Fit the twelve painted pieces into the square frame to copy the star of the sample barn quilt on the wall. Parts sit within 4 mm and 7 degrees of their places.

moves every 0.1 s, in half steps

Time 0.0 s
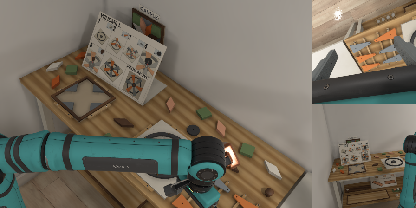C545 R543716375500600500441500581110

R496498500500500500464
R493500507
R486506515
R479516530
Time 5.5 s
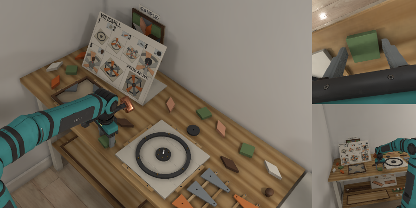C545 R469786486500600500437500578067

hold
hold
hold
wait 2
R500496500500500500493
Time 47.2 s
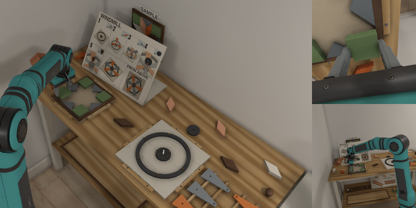C545 R412779549490599510431500427053

R496502500
R496512500498502500500
R498518498
R500522498
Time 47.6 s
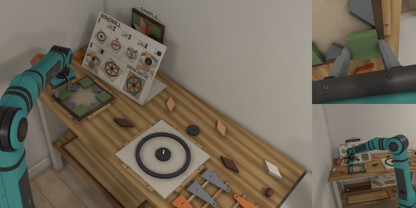C545 R412782549490599509431499428053

R500520498
R498514498
R494508497
R494504497
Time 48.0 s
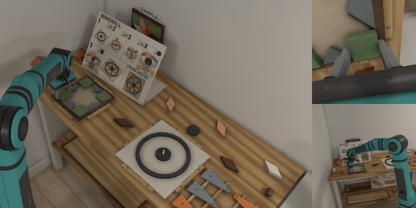C545 R412784549490599509431499428053

R494502497
hold
hold
hold
R498498498502500500510
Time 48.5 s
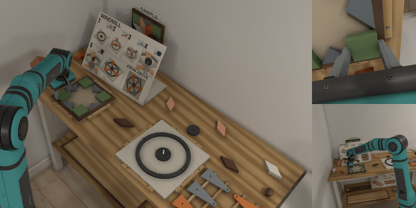C545 R411785549490599509431500428053

R498498498502500500508
hold
hold
R500496498
R500484498
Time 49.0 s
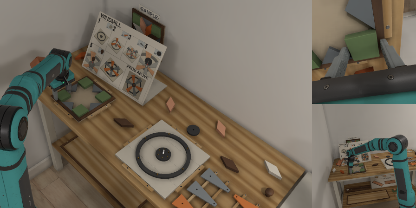C545 R411785549490599510431500428061

R502470496500500498500
R511450491498494498500
R524436484498488498497
R551430473498480498500
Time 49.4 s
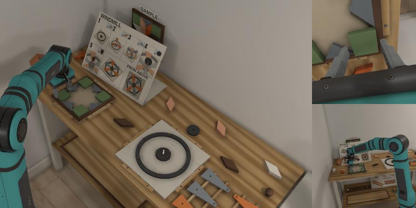C545 R413779548491599509433500426059

R579434458496472496500
R610446443496464496500
R629458433497458494500
R644472426497454494500
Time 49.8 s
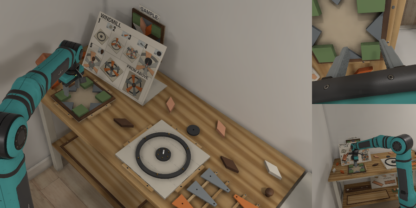C545 R428770541491599506447500415058

R649482421497452492500
R653490421495452491500
R653496421495452489500
R653498421497452490500
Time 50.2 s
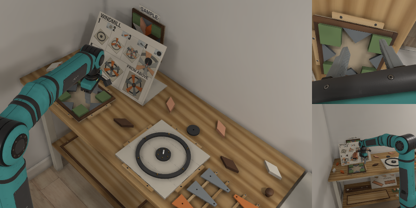C545 R452768529494600502472501404058

R651500421497452490500
R640502424499456492500
R625508432499460492500
R600518446499468494500
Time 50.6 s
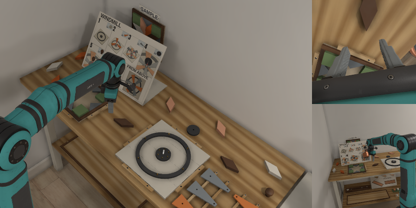C545 R475768517497600501497501400058

R574528459499476494500
R547530475
R523528486
R509518493498498498500
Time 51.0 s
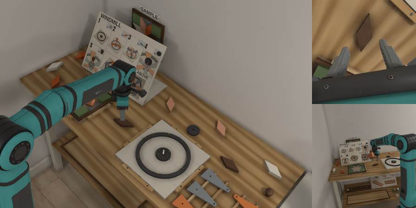C545 R485773513499600501507501400058

hold
hold
hold
hold
R498514498500504500493
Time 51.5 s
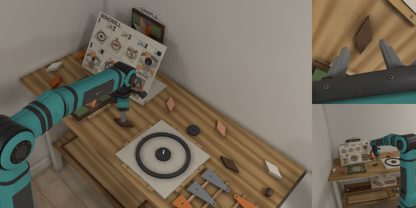C545 R485774512500600500508500400058

R498530498502506500500
R498544498502508500500
R498546498
R498544498500504500500
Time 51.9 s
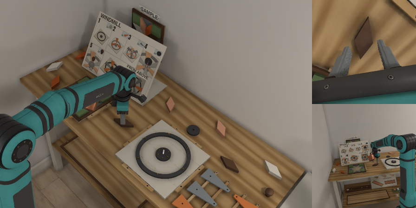C545 R485780512500600500504500400051

R498538498
R500530498
R500518498
R500508498
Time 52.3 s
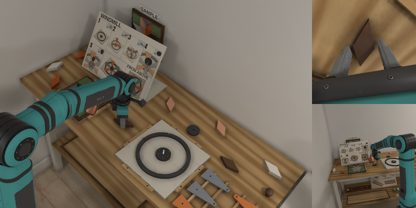C545 R485786512500600500503500400051

hold
hold
R500498498500500500480
hold
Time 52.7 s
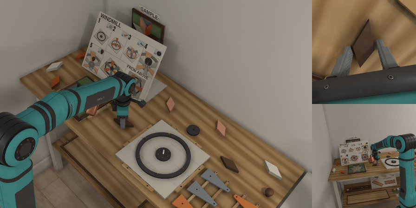C545 R485787512500600500503500400038

hold
hold
R498490498500500500493
R498480498500500500504
R498464498
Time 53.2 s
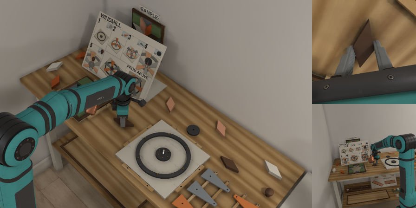C545 R485785512500600500503500400037

R500448498
R500450496
R500464498
hold
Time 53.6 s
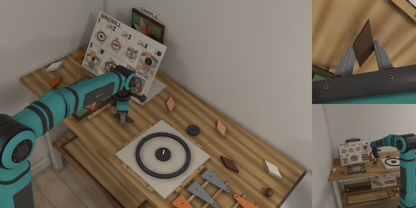C545 R485778512500600500503500400037

hold
hold
hold
R494486501
R485476509
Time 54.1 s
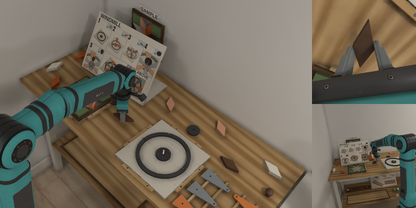C545 R484777513500600500503500400037

R468470523
R450474539
R428480559
R408488575
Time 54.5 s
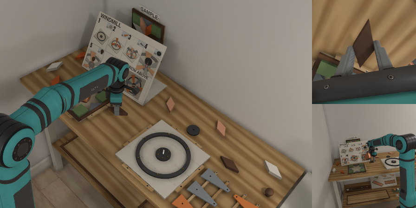C545 R476774520500600500503500400037

R390494591502500500500
R377498602
R379500600
R388504591502502502500
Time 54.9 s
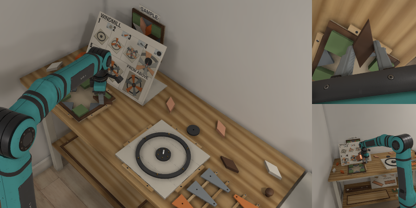C545 R457774536501600500503500400037

R408512573
R430520555
R456526534
R476524518
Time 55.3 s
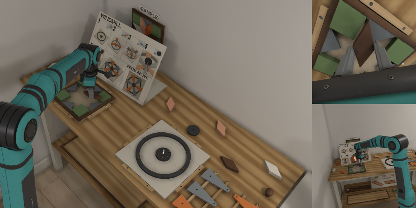C545 R447777544500600500502500400037

R489516505
hold
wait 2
R500498498
hold
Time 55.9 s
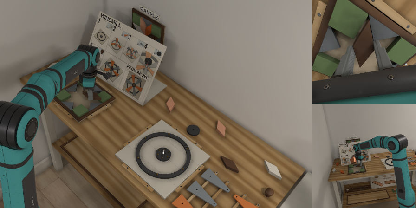C545 R446779545500600500502500400037

R500500498
R500502498498500498500
R500510498
R500518498
